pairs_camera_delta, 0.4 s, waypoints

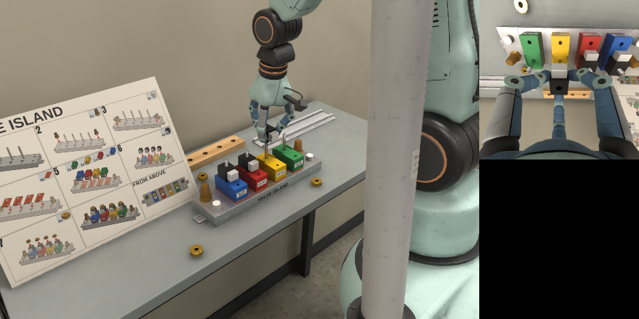R 63 -65 924, -4 78 63, -99 8 -15, 28, tips 0 -22 146, 20 11 146, -18 10 145. Base. Camera 586, -3 -84 -54

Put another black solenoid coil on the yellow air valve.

position x=+0 y=+2 z=+4 rotation rx=+0.1 ry=+0.4 rz=+0.3 grip=-15 thumb thumb_x=+0 thumb_y=+13 thumb_z=-6 index index_x=-14 index_y=-10 index_z=-7 middle middle_x=+12 middle_y=-8 middle_z=-5 | base forward=+1 left=+0 turn_left=+0.0
